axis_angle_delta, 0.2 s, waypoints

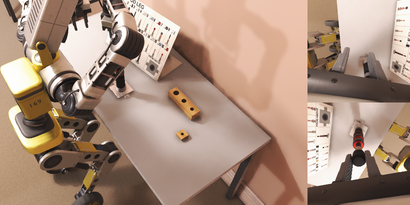R 333 -3 336, 0 0 -100, -79 -61 0, 27. L 273 215 282, -1 0 -100, 98 -19 -1, 40. Base. Camera -117 -929 1186, 35 51 -78, 82 -57 0

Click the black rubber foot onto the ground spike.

right position: 0.0 0.0 -0.5; rotation: -0.87 -0.40 -0.29 0.1; gripper: 1.4
base: 0.0 0.0 0.0
